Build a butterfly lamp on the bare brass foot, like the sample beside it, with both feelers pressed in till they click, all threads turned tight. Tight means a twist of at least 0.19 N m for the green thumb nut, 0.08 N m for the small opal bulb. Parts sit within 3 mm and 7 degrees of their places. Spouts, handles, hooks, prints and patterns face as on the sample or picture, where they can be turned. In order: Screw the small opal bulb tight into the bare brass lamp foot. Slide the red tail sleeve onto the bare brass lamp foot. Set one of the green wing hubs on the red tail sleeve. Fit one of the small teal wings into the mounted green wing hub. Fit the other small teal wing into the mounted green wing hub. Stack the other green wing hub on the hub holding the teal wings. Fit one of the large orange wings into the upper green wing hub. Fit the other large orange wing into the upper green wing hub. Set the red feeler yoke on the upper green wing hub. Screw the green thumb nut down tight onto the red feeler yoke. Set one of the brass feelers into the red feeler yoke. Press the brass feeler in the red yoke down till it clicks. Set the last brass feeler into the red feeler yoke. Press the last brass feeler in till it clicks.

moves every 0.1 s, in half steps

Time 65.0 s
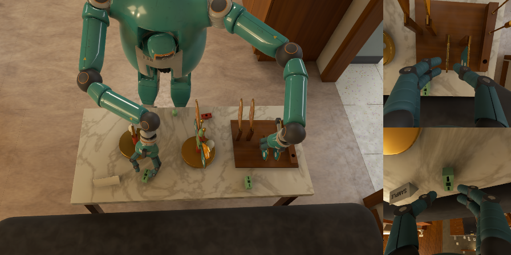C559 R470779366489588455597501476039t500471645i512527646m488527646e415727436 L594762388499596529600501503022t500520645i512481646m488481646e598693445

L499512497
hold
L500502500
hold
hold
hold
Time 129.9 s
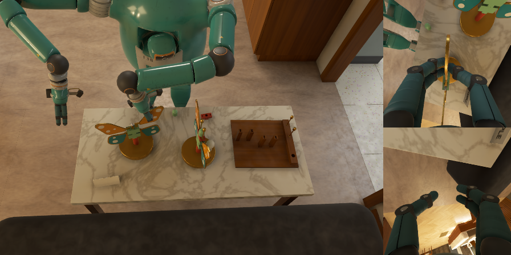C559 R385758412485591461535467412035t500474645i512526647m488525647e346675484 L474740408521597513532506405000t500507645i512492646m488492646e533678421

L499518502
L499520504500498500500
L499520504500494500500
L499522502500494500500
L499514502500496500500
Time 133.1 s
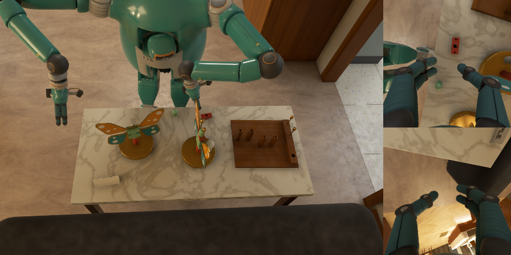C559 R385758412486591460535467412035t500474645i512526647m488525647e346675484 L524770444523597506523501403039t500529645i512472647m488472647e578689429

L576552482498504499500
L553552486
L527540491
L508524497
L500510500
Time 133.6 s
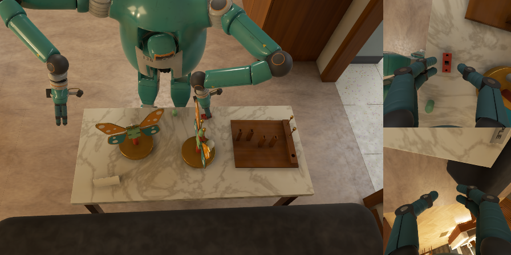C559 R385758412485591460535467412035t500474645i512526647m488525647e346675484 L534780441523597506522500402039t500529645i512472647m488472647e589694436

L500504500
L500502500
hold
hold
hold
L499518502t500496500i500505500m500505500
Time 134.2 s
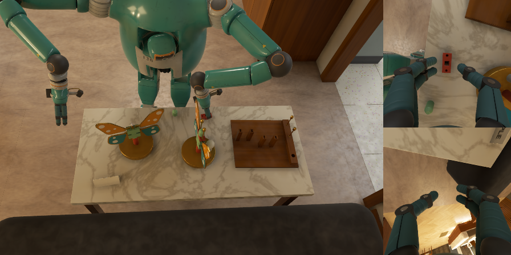C559 R385758412485591460535467412035t500474645i512526647m488525647e346675484 L534781441523597505522500402039t500529645i512472647m488472647e589694436

L499538502e490520494
L500544500t500499500i500502500m500501500
L499536497t500495499i500504499m500504499
L500526500t500493500i500506500m500506500
L500514500t500489500i500505500m500510500
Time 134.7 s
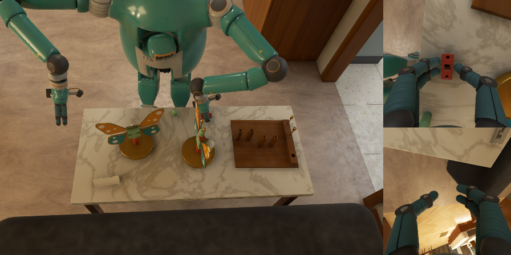C559 R385758412485591460535467412035t500474645i512526647m488525647e346675484 L534790441523597506522500402024t500521645i512480647m488480647e587700435

L500504500t500497501i500505500m500505500
Lt500496501i500505500m500505500
Lt500498499i500502499m500502499
Lt500492497i500504498m500506498
Lt500488495i500507497m500509497
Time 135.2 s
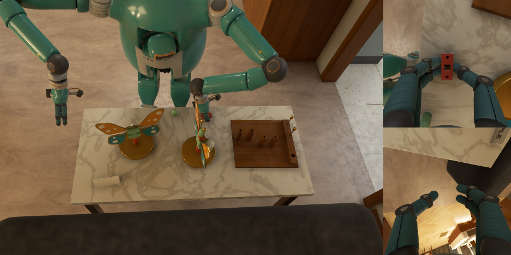C559 R385758412485591460535467412035t500474645i512526647m488525647e346675484 L533790441523597505522500402019t500518646i512482646m488483647e587700435

L500494500t500486494i500509497m500510496
L497474501t500487495i500509497m500511496
L491452501
L466438504
L440434511
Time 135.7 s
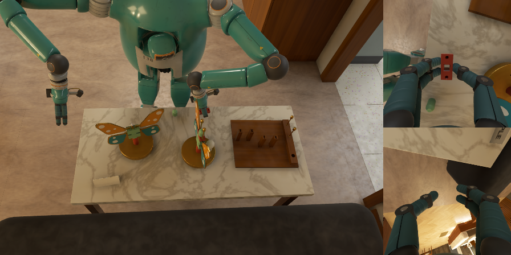C559 R385758412485591460535467412035t500474645i512526647m488525647e346675484 L529780442523597505522500402017t500517645i512482646m488483647e585695434

L422432513
L415432510
L416430506
L420428501
L423424490
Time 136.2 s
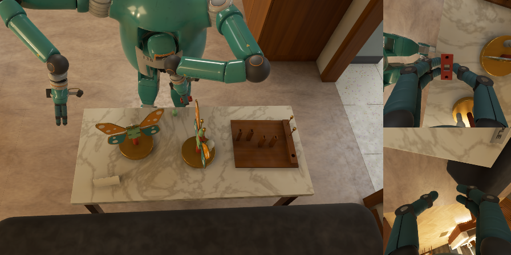C559 R385758412485591461535467412035t500474645i512526647m488525647e346675484 L509763444524597505522500402017t500517645i512482646m488483647e566688424

L427424478e435450486
L429424468500498500500
L428424464
L430428460
L431432456
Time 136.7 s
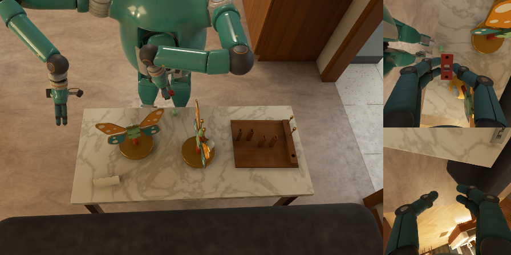C559 R385758412485591460535467412035t500474645i512526647m488525647e346675484 L488740434524597505523500403017t500517645i512482646m488483647e549676421

L431434452
L428438447
L427450440500498500500
L424462435
L428482425e423496511
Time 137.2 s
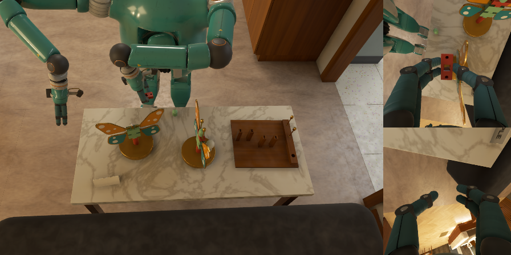C559 R385758412485591461535467412035t500474645i512526647m488525647e346675484 L468727419524597506523501403017t500517645i512482646m488483647e530671423

L432500420e420506512
L443522425e427520513
L455540433e436530512
L473554458
L491564479
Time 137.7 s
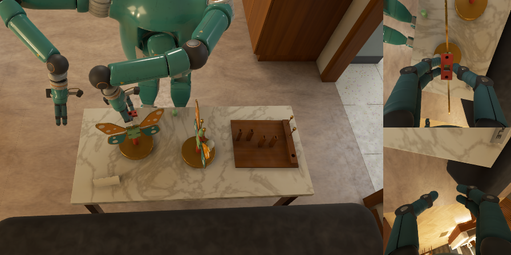C559 R385758412485591460535467412035t500474645i512526647m488525647e346675484 L456736403524597506524501403017t500517645i512482646m488483647e512676426

L498550493
L501528498
L500512500
L500506500
hold
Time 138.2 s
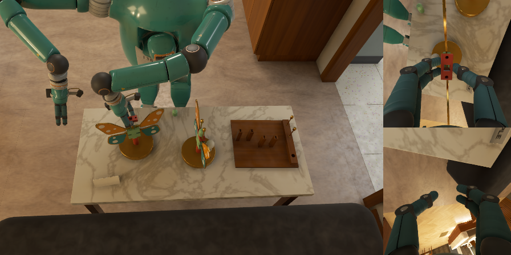C559 R385758412485591460535467412035t500474645i512526647m488525647e346675484 L455741403524597506523500403017t500517645i512482646m488483647e512680425

hold
hold
L501508498503502503500
L501516498504504506500
L503524499
L500528500
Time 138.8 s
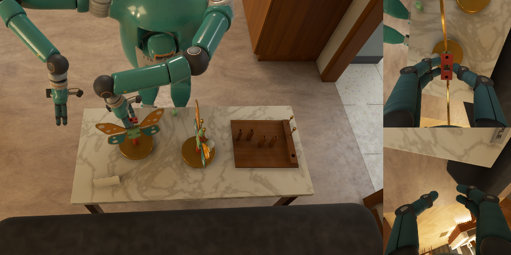C559 R385758412485591460535467412035t500474645i512526647m488525647e346675484 L456745403521597507522502402017t500517645i512482646m488483647e513683424

L500530500
L500528500
L500526500500502500500
L500522500500504500500
L500518500500504500500
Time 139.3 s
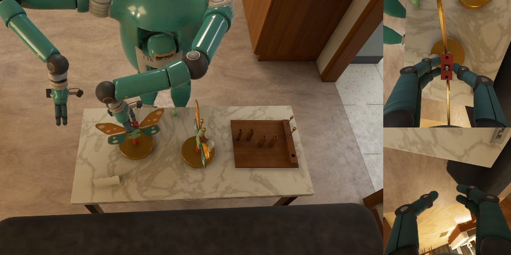C559 R385758412485591460535467412035t500474645i512526647m488525647e346675484 L456752403521597507520502402017t500517645i512482646m488483647e513687424

L500516500500504500500
hold
hold
hold
R516500502501490498500t500496501i500503500m500503500 Lt500491496i500507498m500508497
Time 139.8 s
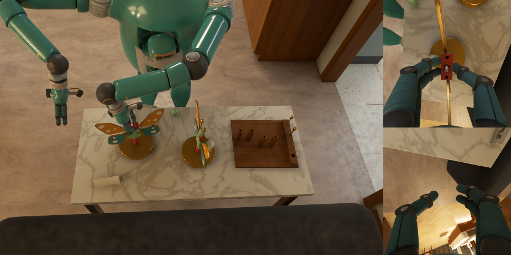C559 R385758412486591460535467412035t500474645i512526647m488526647e346675484 L456753403522597506519502402017t500517645i512482646m488483646e513688424

R535500505503478499500 L500502500t500497499i500502499m500503499e499494502
R548500508504470500500t500497500m500503500 Lt500501500i500499500m500499500
R557502509507464498500 L500500500t500502500i500498500m500498500
R558502510507462498500 Lt500503500i500497500m500497500
R558500510506462500500 L500494500t500504500i500496500m500496500
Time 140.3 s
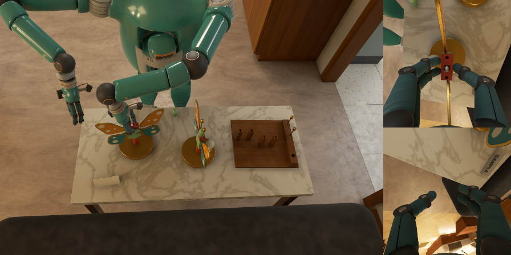C559 R400758414499593463560471426041t500470645i512529647m488529647e347675481 L456754403522597506519502402023t500520645i512480646m488480647e513687424

R560500510506462500500 L494468498t500506500i500495500m500494500
R560502512506462500500e513494471 L493442497500498500500t500501500i500501500m500499500
R560500512506462500500 L513424499499484502500i500502500m500501500
R560500512506462500500 L542418501499470504500
R560500512506462500500 L575428505499464504500e589452485
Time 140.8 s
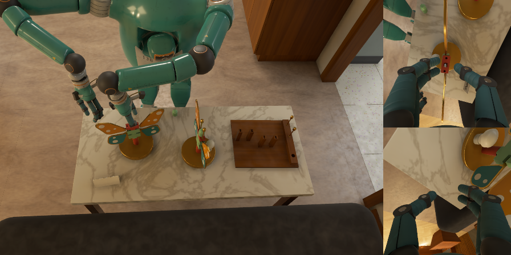C559 R416759418510595470583475450041t500470645i512529647m488529647e351675473 L460736403519598508533502405026t500522645i512479646m488479647e518679423

R561500515506462502500 L596446511499462502500e610460487
R561500515506462502500 L606460515499462502500e621470493
R560500517507462503500 L608468516499462504500e623478502
R558498516505462504500 L608470514499462504500e621480514
R559498518505462504500 L610476514499462502500e617484524
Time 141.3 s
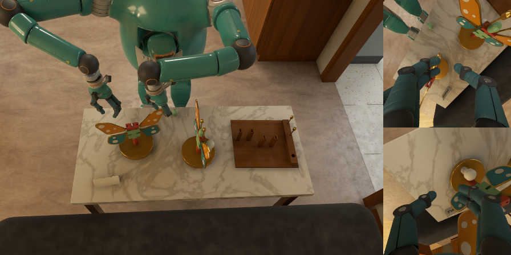C559 R432758422516596479596480481041t500470645i512529647m488529647e357675463 L489726406512599512563502423025t500522645i512479646m488479647e550671423

R559500520505462504500 L611484517499462502500e615488529
R559498520505462504500 L611490517499462502500e613492539
R558498522505462504500 L613496518497462501500e610496549
R558496522504462506500 L611498517497462501500e606494558
R559502525504462506500 L612508520497462501500e600500564
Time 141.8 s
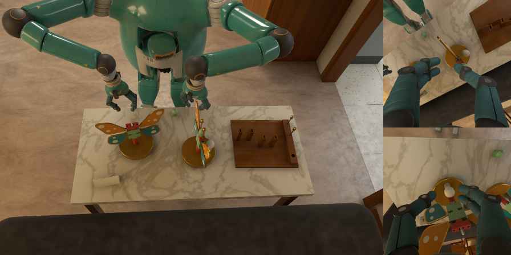C559 R448758428517598490598485515041t500470645i512529647m488529647e368674451 L519725411505599513587502450025t500522645i512479646m488479647e580669434

R560502523502464505500 L611512519497462501500e594502573
R560502521502464505500 L611512519497462501500
R560506521502462505500 L612518520498462499500
R559506520502462505500 L611520519496464499500
R559506520502462507500 L611520519496462499500
